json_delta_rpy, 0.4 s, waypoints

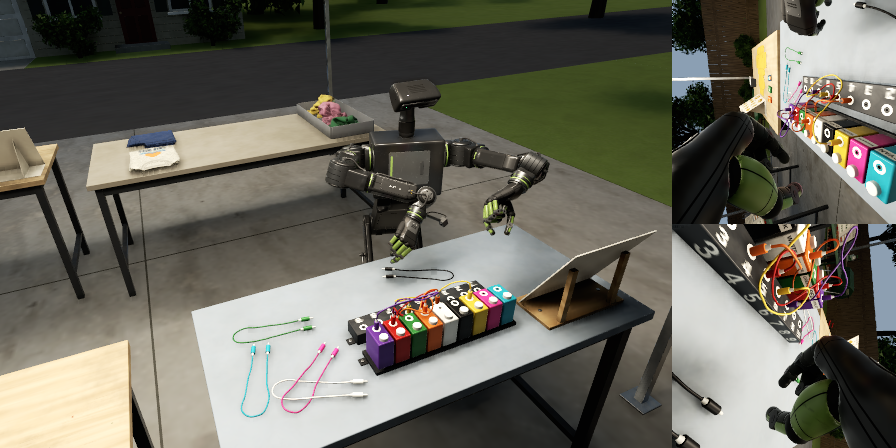R 511 -125 105, -6 -60 -80, 99 -11 1, 13, tips 15 27 124, 15 67 126, 6 43 74, -10 40 66, -21 39 60. L 663 151 272, 71 -9 -70, 12 99 0, 13, tips 15 -27 124, 15 -67 125, 6 -44 74, -10 -40 66, -22 -39 60. Base. Camera 1755 -349 935, -87 3 -49, 5 100 -4

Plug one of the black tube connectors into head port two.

{"right": {"position": {"x": -27.0, "y": 1.6, "z": -45.8}, "rotation": {"roll": -7.5, "pitch": 1.1, "yaw": 0.8}, "grip": 0.15, "thumb": {"thumb_x": 0.2, "thumb_y": -0.3, "thumb_z": -0.2}, "index": {"index_x": -0.3, "index_y": -0.5, "index_z": -0.1}, "middle": {"middle_x": -0.3, "middle_y": 0.2, "middle_z": -0.6}, "ring": {"ring_x": -0.1, "ring_y": 0.5, "ring_z": -0.5}, "little": {"little_x": 0.3, "little_y": -0.1, "little_z": 0.1}}, "left": {"position": {"x": -0.3, "y": 1.0, "z": -0.7}, "rotation": {"roll": 0.0, "pitch": -0.1, "yaw": -0.3}, "thumb": {"thumb_x": 0.1, "thumb_y": -0.1, "thumb_z": 0.0}, "index": {"index_x": -0.5, "index_y": -0.4, "index_z": -0.2}, "middle": {"middle_x": -0.1, "middle_y": -0.4, "middle_z": -0.2}, "ring": {"ring_x": 0.0, "ring_y": 0.0, "ring_z": 0.1}, "little": {"little_x": 0.4, "little_y": -0.1, "little_z": -0.6}}, "base": {"forward": 0.0, "left": 0.3, "turn_left": 0.0}}
